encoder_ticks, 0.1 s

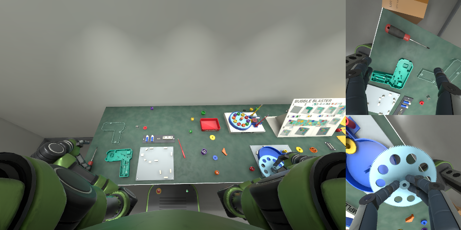R joints 72 1 120 23 -91 146, 242 -589 852, -5 3 -100, -85 52 6, 12, tips 0 -16 145, 12 13 146, -12 15 146. L joints 58 -6 138 24 -98 153, 298 480 914, 1 0 -100, 94 34 1, 126, tips 0 75 145, 12 -74 147, -12 -74 147. Torso joints 569. Base. Head 0 54. Camera 104 -1 1565, 58 0 -81, 0 -100 0
2864,2058,3414,2308,1009,3713,12,0,-16,145,12,13,146,-12,15,146,2706,1981,3619,2320,938,3786,126,0,75,145,12,-74,147,-12,-74,147,569,0,0,2048,2048,2667

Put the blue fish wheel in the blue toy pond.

2887,2074,3394,2303,1018,3711,0,0,-9,142,12,9,145,-12,9,144,2706,1981,3619,2319,938,3786,126,0,75,145,12,-74,147,-12,-74,147,569,0,0,2048,2048,2667
